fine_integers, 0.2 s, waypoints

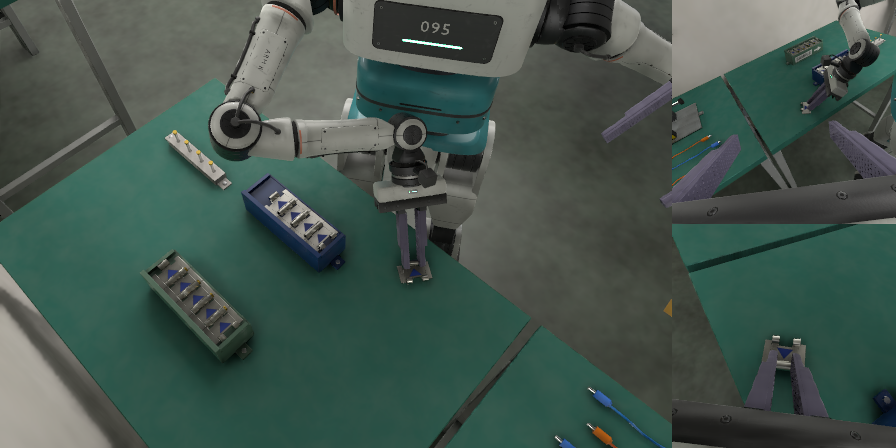R 383 42 870, 56 23 -80, 38 -93 0, 20. L 298 343 1152, 45 -65 -61, -84 -53 -6, 128. Base. Camera 873 0 1790, -50 -12 -86, -22 98 -1
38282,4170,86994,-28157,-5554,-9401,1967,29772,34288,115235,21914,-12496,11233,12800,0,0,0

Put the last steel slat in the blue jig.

38285,4172,87396,-28145,-5563,-9401,0,29773,34288,115237,21914,-12496,11233,12800,-24,0,0
